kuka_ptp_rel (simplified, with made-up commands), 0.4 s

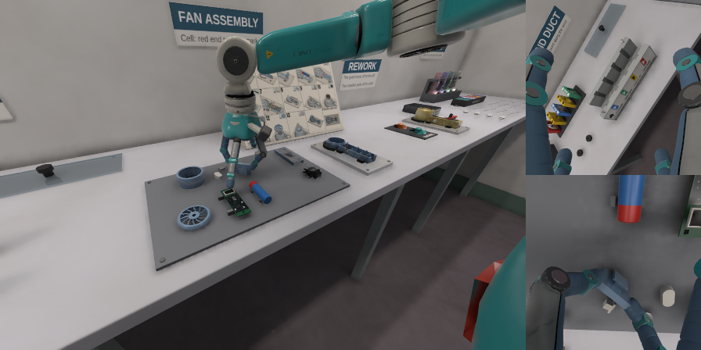R joints 64 54 -70 93 -103 80 -168, 492 -269 28, 3 -2 -100, 77 64 1, 29, tips 0 -20 122, 92 0 112, 0 23 122, -92 0 111. L joints 11 65 62 144 -70 105 -65, 268 372 369, 69 -37 -62, -46 -89 1, 126, tips 0 73 123, 73 0 123, 0 -73 123, -73 0 123. Torso joints 437. Base. Head -38 32. Camera 147 -55 246, 67 -53 -52, -62 -79 0

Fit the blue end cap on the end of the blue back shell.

R: PTP_REL {A1 1.14, A2 5.64, A3 2.44, A4 7.04, A5 0.84, A6 1.57, A7 7.42}
R: GRIP(14.0)
R: SET_thumb({thumb_x 0.0, thumb_y -0.7, thumb_z 1.1})
R: SET_index({index_x -7.4, index_y 0.0, index_z 5.4})
R: SET_ring({ring_x 6.6, ring_y 0.0, ring_z 4.5})
L: PTP_REL {A1 0.03, A2 0.08, A3 0.11, A4 0.09, A5 0.14, A6 0.00, A7 0.15}
